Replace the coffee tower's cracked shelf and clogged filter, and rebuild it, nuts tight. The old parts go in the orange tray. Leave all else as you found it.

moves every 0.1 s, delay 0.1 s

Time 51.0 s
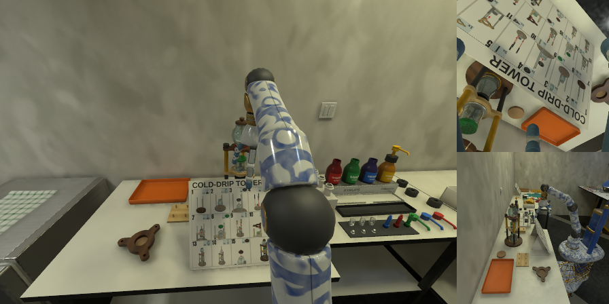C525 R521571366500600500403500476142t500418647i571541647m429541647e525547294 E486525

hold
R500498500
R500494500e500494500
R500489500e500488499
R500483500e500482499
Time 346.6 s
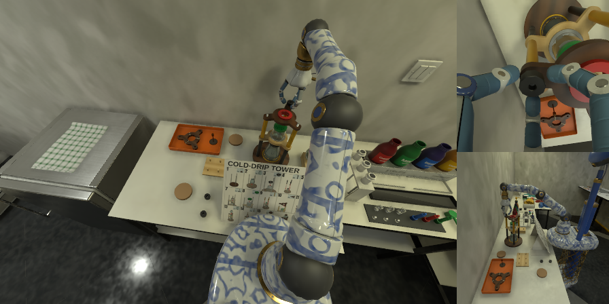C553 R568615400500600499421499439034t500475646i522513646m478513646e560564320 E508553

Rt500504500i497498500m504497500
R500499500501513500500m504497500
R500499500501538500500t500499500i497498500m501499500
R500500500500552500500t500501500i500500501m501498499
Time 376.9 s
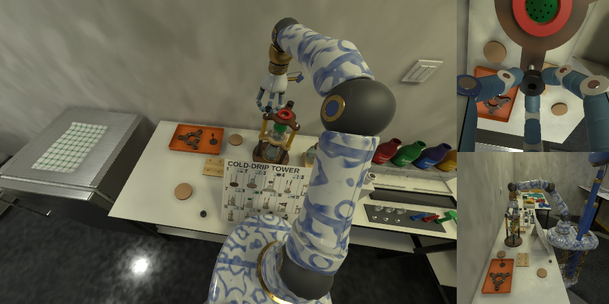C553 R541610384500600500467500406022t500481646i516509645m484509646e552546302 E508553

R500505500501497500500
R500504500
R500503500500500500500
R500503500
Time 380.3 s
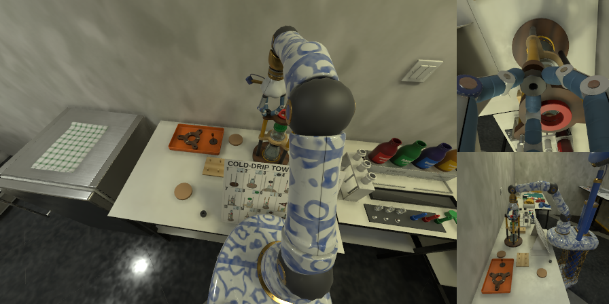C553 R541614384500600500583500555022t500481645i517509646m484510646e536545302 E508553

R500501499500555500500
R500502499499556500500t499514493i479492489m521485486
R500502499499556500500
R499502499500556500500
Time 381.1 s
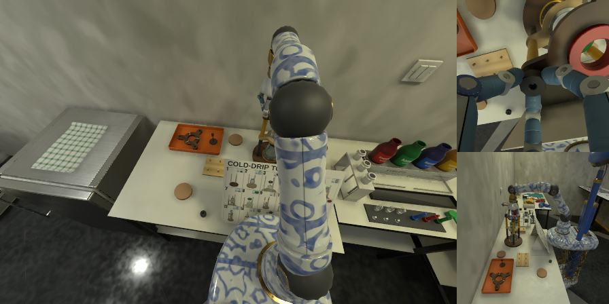C553 R541614384500600500551500414022t500481645i517509646m484509646e529547303 E508553

hold
hold
R500500500
hold
hold
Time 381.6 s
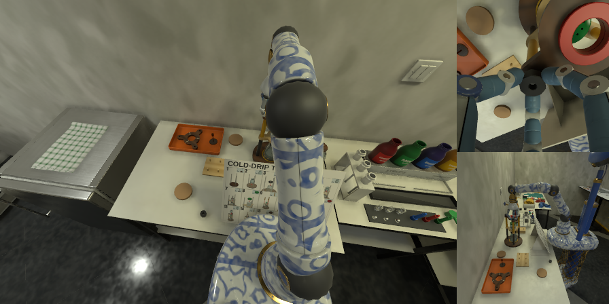C553 R541614384500600500534500406022t500481645i517509646m484509646e528547303 E508553

hold
R500500500
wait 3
Rt499514493i481493490m520487488
Rt500507497i490496496m510494495
R499501499500498500500t500499500i500500501m501500500
R499502499500485500500i501501500m499500500
R500502500500465500500t500499500i501501500m499501500
R500502500500451500500t500499500i501501499m498501500
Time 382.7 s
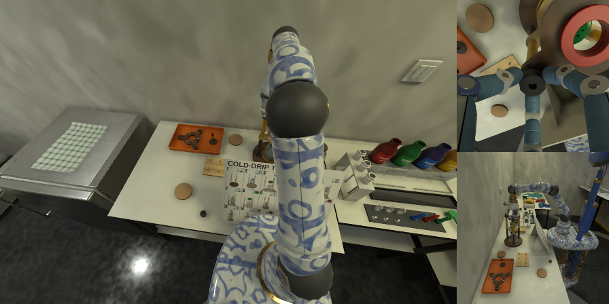C553 R541614384500600500542500409025t500479646i518510647m483509647e528547303 E508553

R500500500500446500500t500497500i502501500m497502500
R501499500500446500500t500498500i503501500
R500499500500446500500i502501500
R500500500501446500500i502501500m498502500
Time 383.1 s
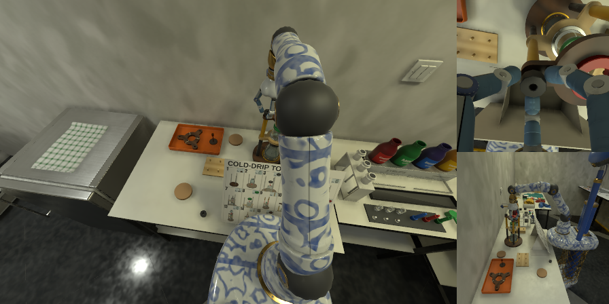C553 R541614384500600500592500462030t500477646i520512646m480511647e532546303 E508553

R500500500501446500500t500499500
R500499500500447500500t500498500
R500500500500447500500t500498501m499501500
R501500500500446500500i501500500
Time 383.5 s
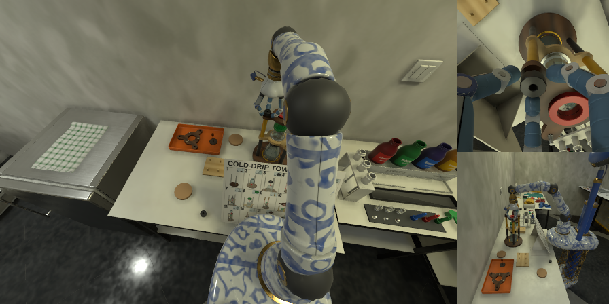C553 R541614384500600500592500538034t500476646i522513646m478512647e536545302 E508553

R500500500500447500500
R500499500500446500500
R500499500500447500500
R500499499500447500500
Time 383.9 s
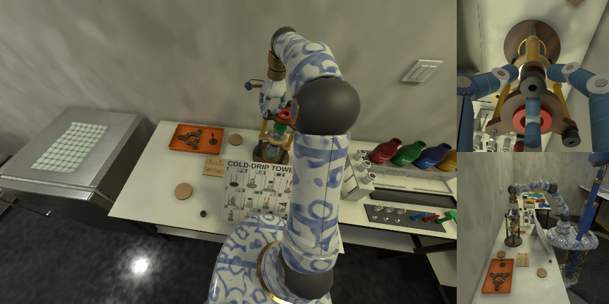C553 R541615384500600500538500592035t500474647i522513646m478513647e539545302 E508553

R500500500500446500500
R500500500500446500500
R501500500500447500500
R500500500500446500500
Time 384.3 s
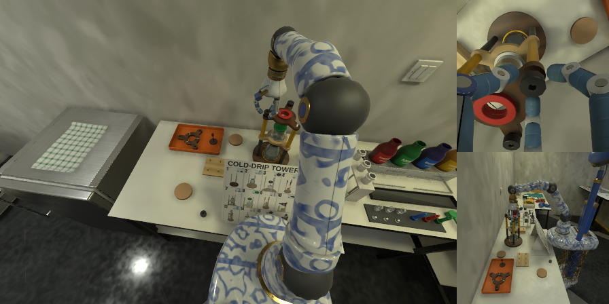C553 R541614384500600500462500593035t500474647i523513646m478513647e542545302 E508553

R500500500500446500500
R500500500500447500500
R500499500500447500500
R500499500501446500500
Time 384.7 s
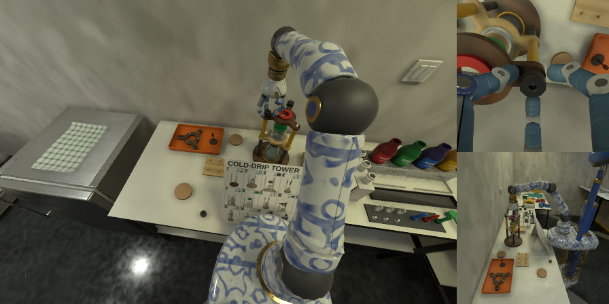C553 R541615384500600500408500539035t500474647i523513646m478513647e546545302 E508553

R500500500501446500500
R500500499500446499500
R500500500500447499500t500501500m501500500
R500500500500446500500t500506500i496498500m504497500
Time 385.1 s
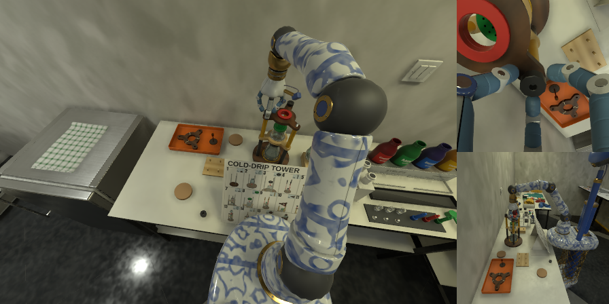C553 R541614384500600500404500472035t500474647i523513646m478513647e549545302 E508553

R501500500500446500500
R500500500500460500500t500506500i496498500m504497500
R500500500500481500500t500506500i496498500m505497500
R500500499500510500500t500501500i496498500m505498500
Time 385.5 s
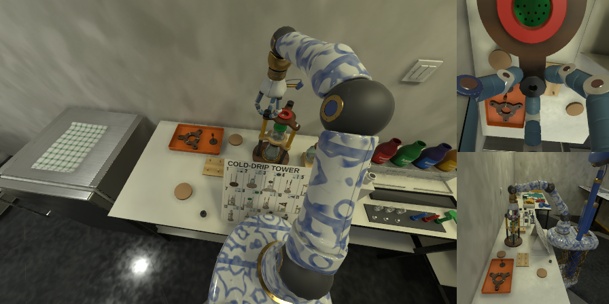C553 R541615384500600500454500411027t500480647i519511646m481511647e552546303 E508553

R500500499500537500500i498499500m501500500
R500500499500552500500t500509496i492496496m509494495
R500500500500556500500t500516492i484492491m516489490
R500500500500556500500t500520490i478489487m522486486
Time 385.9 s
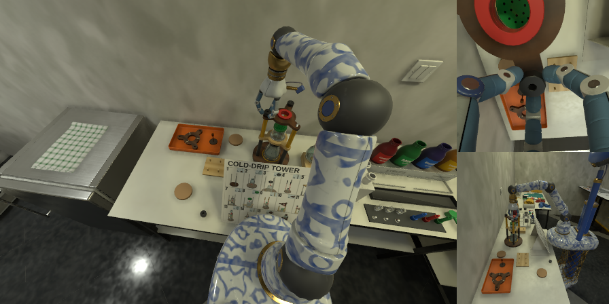C553 R541614384500600500423500436024t500480647i518509647m483511647e550546302 E508553

R500499500500556500500i479489488
R500499500500557500500m520485487
R500499500500557500500
R500499500500556501500m519484487
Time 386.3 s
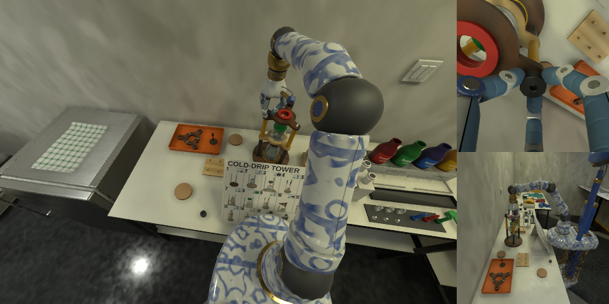C553 R541615384500600500401500513022t500482647i517510646m484511646e547545302 E508553

R500499500500556501500
R500499500500556500500
R500499500500556500500
R500499500500557500500
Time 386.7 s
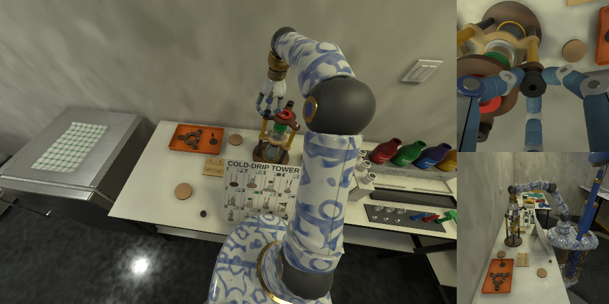C553 R541615384500600500434500575022t500482647i517510646m484511646e544545302 E508553

R500499500500557500500
R500499500500557500500m519483487
R500499500500556500500
R501499500500556500500
